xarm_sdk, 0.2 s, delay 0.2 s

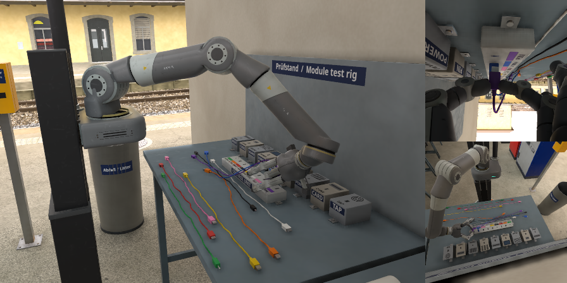R 589 -200 85, 0 80 -60, -100 1 2, 11, tips 0 -20 157, 30 95 176, 0 14 161, -30 94 176. Base. Camera -35 -1163 554, 35 89 -28, 93 -38 -3
arm.set_servo_cartesian([589.4, -200.5, 84.5, 178.2, 53.0, -92.1])
arm.set_gripper_position(59)
arm.move_thumb(0.0, -20.2, 157.1)
arm.move_index(30.3, 94.5, 176.3)
arm.move_middle(0.0, 13.7, 160.7)
arm.move_ring(-30.3, 94.5, 176.1)
base.move(0.0, 0.0, 0.0)

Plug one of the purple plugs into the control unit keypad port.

arm.set_servo_cartesian([589.3, -200.0, 71.5, 178.6, 53.2, -92.2])
arm.set_gripper_position(0)
arm.move_thumb(0.0, -6.2, 149.1)
arm.move_index(30.3, 89.2, 178.4)
arm.move_middle(0.0, -11.3, 144.7)
arm.move_ring(-30.3, 89.5, 178.1)
